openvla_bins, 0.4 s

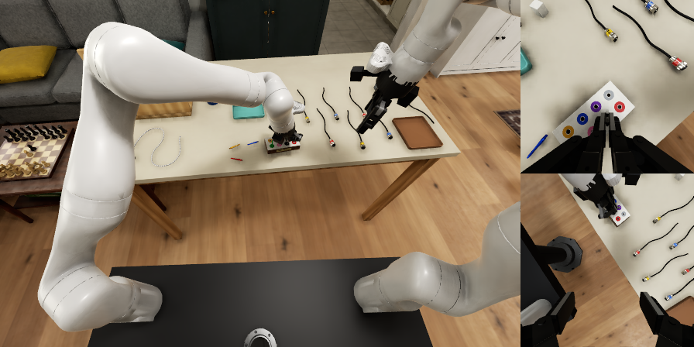R 283 -149 592, -13 46 88, 46 -75 46, 85. L 102 -136 832, 22 17 96, 86 43 -28, 4. Camera 693, 0 -54 -84

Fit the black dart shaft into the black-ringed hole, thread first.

128 128 128 128 128 128 255 128 132 135 128 128 128 0
